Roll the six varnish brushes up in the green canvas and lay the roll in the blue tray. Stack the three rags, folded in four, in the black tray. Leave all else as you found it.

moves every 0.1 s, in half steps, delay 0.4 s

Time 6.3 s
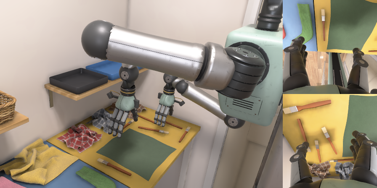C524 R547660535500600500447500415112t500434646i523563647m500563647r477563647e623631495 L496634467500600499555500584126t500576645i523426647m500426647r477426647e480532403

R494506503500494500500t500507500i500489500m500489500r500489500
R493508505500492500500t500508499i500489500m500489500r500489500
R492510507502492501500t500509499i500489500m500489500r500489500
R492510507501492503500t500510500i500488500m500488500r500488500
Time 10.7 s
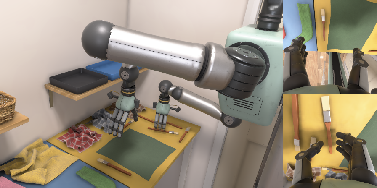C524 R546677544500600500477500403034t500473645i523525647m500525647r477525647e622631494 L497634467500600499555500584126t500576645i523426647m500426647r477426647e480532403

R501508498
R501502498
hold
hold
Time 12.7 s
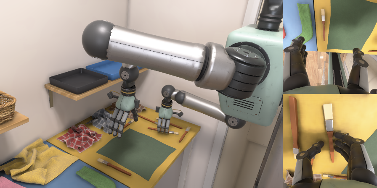C524 R549683544500600501476501403027t500475645i523519646m500519646r477520646e624631495 L497634467500600499555500584126t500576645i523426647m500426647r477426647e480532403

Rt500505500i500496500m500496500r500496500
R503508499i500496500m500496500r500496500
Rt500505500i500496500m500496500r500496500
Ri500496500m500496500r500496500
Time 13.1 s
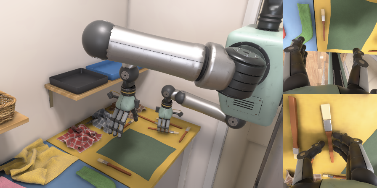C524 R548683544500600501477501403019t500478645i523515646m500515646r477515646e624631494 L497634467500600499555500584126t500576645i523426647m500426647r477426647e480532403

Rt500499500i500495500m500496500r500496500
Rt500503499i500499500m500499500r500500499
Rt500507498i500499499m500499499r500499499
Rt500510497i500498499m500499499r500499499
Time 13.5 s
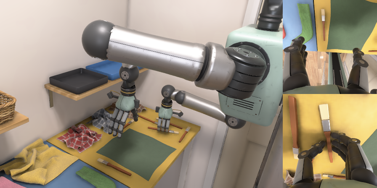C524 R548683544500600501476501403013t500480645i523511647m500511647r477511646e624631495 L497634467500600499555500584126t500576645i523426647m500426647r477426647e480532403

Rm500498499r500498499
Ri500497499m500497499
Rt500509497r500497499
hold
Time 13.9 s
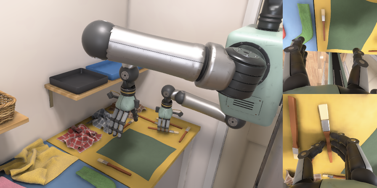C524 R548683544500600501476501403013t500480645i523511646m500511646r477511646e624631495 L496634467500600499555500584126t500576645i523426647m500426647r477426647e480532403

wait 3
Re486500493
hold
Re481498492
Re479496493
R504504497 Lt500496500i500504500m500504500r500504500
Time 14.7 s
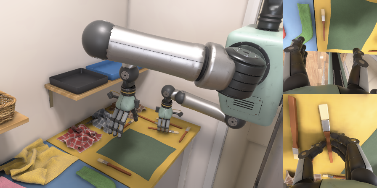C524 R548683544500600501477501403012t500481644i523511646m500511646r477511646e623631494 L497634467500600499555500584126t500576645i523426647m500426647r477426647e480532403

R504498497 L501500498t500493500i500507500m500507500r500507500
R504484497 L499500497t500490500i500510500m500510500r500510500
R503466499 L498502495t500489500i500510500m500510500r500510500
R497458496500502500500 L497502494t500490500i500511500m500511500r500511500
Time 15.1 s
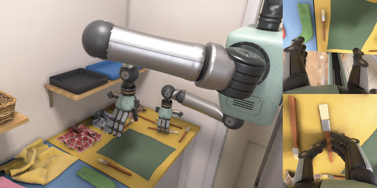C524 R548683544500600500477500403012t500481644i523510646m500511646r477511646e620630492 L496634467500600499555500584126t500576645i523426647m500426647r477426647e480532403

R493462492500508500500e476496490 L493504492t500492500i500511500m500511500r500511500
R487472486499518502500 L491504491t500494500i500511500m500511500r500511500
R478482482499526502500 L491506491t500494500i500511500m500511500r500511500
R475492478500530500500 L490506490t500494500i500511500m500511500r500511500
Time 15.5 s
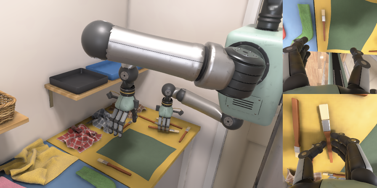C524 R549680544500600500477500403012t500482644i523511647m500511646r477511646e618630490 L496634467500600499555500584112t500566645i523436647m500436647r477436647e480532402

R474496477499532502500 L488508489t500493499i500511500m500511500r500511500
R474498477499532502500 L487508486t500492499i500511500m500511500r500511500
R472496476499534502500t500507498i500496498m500496498 L483510484t500491500i500512500m500512500r500512500
R472496476500534504500 L483510484t500490500i500512500m500512500r500512500
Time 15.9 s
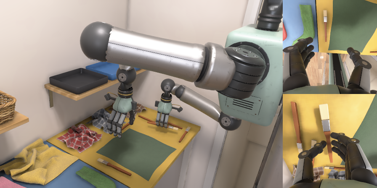C524 R544673540499600500462499407012t500482644i523511647m500511646r477511646e615630489 L493635465500600499555500584089t500557646i523451647m500451647r477451647e480533400

R472496476500532504500 L485512485t500490500i500512500m500512500r500512500
R474498477499532502500 L486514488t500490500i500505500m500505500r500505500
R473496479499534502500 L488514489t500490500i500505500m500505500r500505500
R472496476498534504500 L490516490t500489500
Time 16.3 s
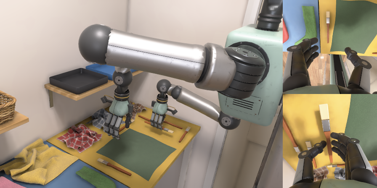C524 R538673535498600499440498420012t500481645i523511646m500511646r477511646e615630490 L490638462500600499555500584068t500549645i523464647m500464647r477464647e479534397

R472496476498532504500 L492518494t500488500
R473496474499534502500 L494518494500498500500t500496499i500504499m500504499r500504499
R474496477501534503500 L495520493t500486496i500508498m500508498r500508498
R474496477500532504500 L496522495t500498500i500500499m500500499r500500499
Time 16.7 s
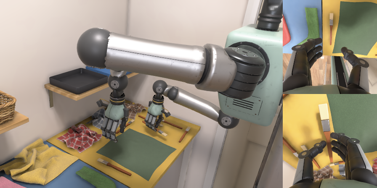C524 R532672531496600500424497436012t500481645i523510646m500511646r477511646e614630492 L487641459500600499555500584051t500540645i523471647m500471647r477471647e479536395

R474498477498532504500 L499522497t500495499i500501500m500501500r500501500
R472498476499534502500 L503522499502498501500t500501501i500496501m500496501r500496501
R472496476499534502500 L503526499
R472496476498534504500 L502526501t500501501
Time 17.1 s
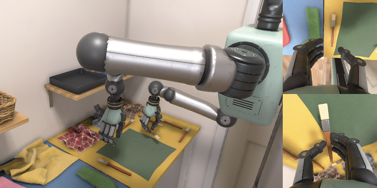C524 R525672525494600501409495460012t500481645i523510646m500511646r477511646e612629495 L484646458501600499554500584032t500528644i523478646m500478646r477478646e479539394

R472496476498532504500 L503526504499498502500
R472494476501532503500 L504526502
R474496477499534502500 L504524502
R474496477498534504500 L504526502502498501500
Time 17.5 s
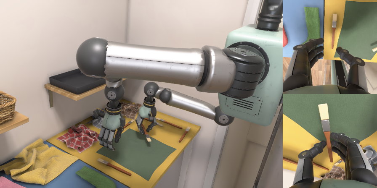C524 R519671519493600501401493485012t500481645i523510646m500511646r477511646e609628497 L484652458500600500553500585035t500527644i523475646m500475646r477475646e479543395

R473496474498534504500 L504526502
R472496476499532502500 L504526500
R472496476499532502500 L504526500500498500500
R472496476501534503500 L504524502
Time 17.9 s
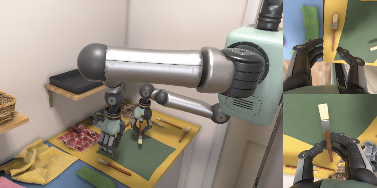C524 R512671514492600502401492510012t500481645i523510646m500511646r477511646e604627498 L484658458500600499552501585036t500528645i523474647m500474647r477474647e479547397

R474496477501534503500 L504520502
R476500481498530504500 L504518502
R480510483498524504500 L504518502
R487520486499516502500 L502516501500498500500
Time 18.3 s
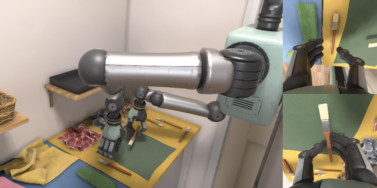C524 R505670508492600504407491535012t500481645i523510646m500511646r477511646e599625499 L484664458500600500551500586036t500528645i523474647m500474647r477474647e479550398

R495532493500510500500 L502512501
R499538497 L504508502e501500507
R503534499 L504508500
R504524500
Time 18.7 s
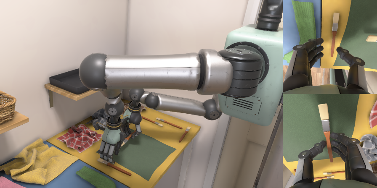C524 R500671505491599505416490552012t500481645i523510646m500511646r477511646e595623499 L485668459500600500551500586036t500528645i523474647m500474647r477474647e479552399

R504514502 L502502501
R502506501 L502500501
hold
hold
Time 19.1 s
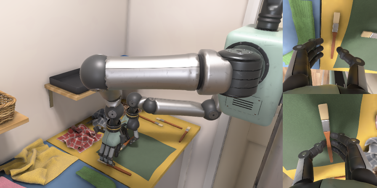C524 R499680504492599506418490556012t500481645i523510646m500511646r477511646e594623497 L485671459500600500550500586036t500528645i523474647m500474647r477474647e480554400

hold
hold
R504498500500502500500
L504498500
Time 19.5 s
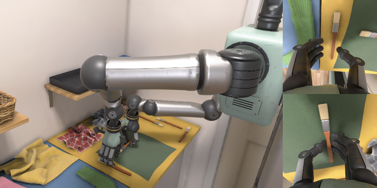C524 R499681504491599506418490556012t500481645i523510646m500511646r477511646e594623497 L485671459500600500550500586036t500528645i523474647m500474647r477474647e480554400

hold
hold
hold
R502500501t500504499i500499500m500498500r500498500
R502502501t500499500i500499500m500499500r500499500
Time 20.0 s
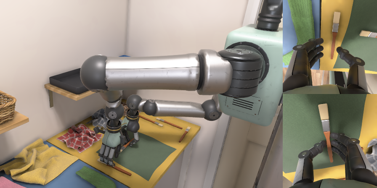C524 R499681504491599506418490557012t500481645i523510646m500511646r477511646e594623497 L485671459500600500550500586036t500528645i523474647m500474647r477474647e480554400

Ri500501500m500501500r500501500
Rt500499500
Rt500499500i500501500m500502500r500502500
Ri500502500m500502500r500503500 L504496502
Rt500495500i500509500m500509500r500508500
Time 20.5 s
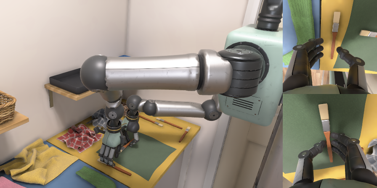C524 R499682504492599506418490557014t500480645i523511646m500511646r477511646e594623497 L485671459500600500550500586036t500528645i523474647m500474647r477474647e480554400

Rt500492500i500512500m500512500r500511500
Ri500511500r500510500
Rt500496499r500507500
Rt500499500i500504500m500503500
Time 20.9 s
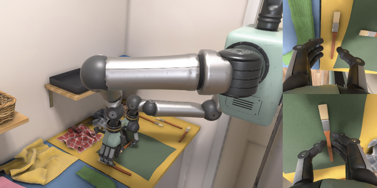C524 R499682504491599506418490557018t500479645i523513646m500514646r477514646e594623497 L485671459500600500550500586036t500528645i523474647m500474647r477474647e480554401

R504490502t500501500
R504480502 L503500499
R504468502500498500500
R507460504500496500500 L502500501
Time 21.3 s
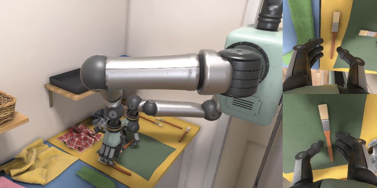C524 R499682504491599506418490557034t500472645i523524646m500524646r477524646e594623497 L485671459500600500550500586036t500528645i523474647m500474647r477474647e480554401

R516460513500492500500 L504500502
R526470523501484498500 L505500503
R538482536501474498500 L504502502
R545490544499468497500 L504502502
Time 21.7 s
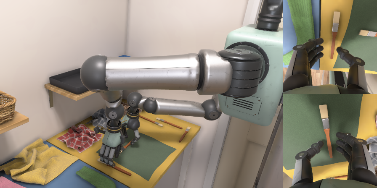C524 R500676504491599506418490556034t500473645i523525646m500525646r477525646e595623498 L485671459500600500550500586036t500528645i523474647m500474647r477474647e480554401

R547494548499466497500 L504502502
R547494548501466498500 L504502502
R547496548502466496500e525508491 L504504502
R551496550500466496500e521508486 L504504502500498500500
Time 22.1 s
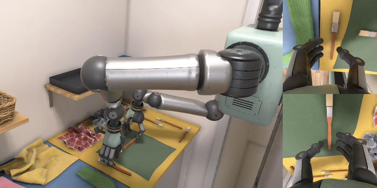C524 R507671511492600504409490540033t500473645i523525646m500525646r477525646e601626500 L485672459500600500550500586036t500528645i523474647m500474647r477474647e480554401

R550496547499466497500 L504502502
R549496549501466498500 L504502502
R548496546502466496500 L505502503
R548494546500466496500 L504504502
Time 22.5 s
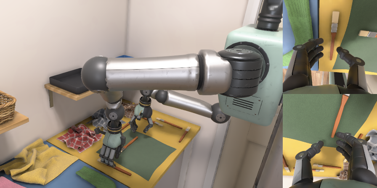C524 R517670522493600503401492515033t500473645i523525646m500525646r477525646e607628498 L485673460500600500550500587036t500528645i523474647m500474647r477474647e480555402

R548496546499464497500 L503504504
R547496548501464498500
R549496549502466496500 L504502502
R550494547502466496500 L504504502
